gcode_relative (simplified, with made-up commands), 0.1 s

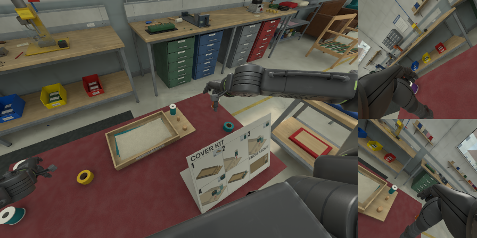R 473 -266 319, 14 -1 -99, 99 0 14, 81, tips 13 -11 103, 18 86 105, 3 90 106, -10 90 102, -23 88 86. L 495 462 111, 24 13 -96, -84 -48 -27, 72, tips 13 3 105, 18 -82 105, 3 -81 106, -11 -82 103, -24 -82 89. Base. Head -18 50. Camera 127 -21 679, 61 -20 -77, -31 -95 0

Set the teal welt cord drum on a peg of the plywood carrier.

T2 G91 G1 X0.0 Y0.0 Z0.0 A0.0 B0.0 C0.0 S72.4
M100 (base) -4.5 13.0 2.6
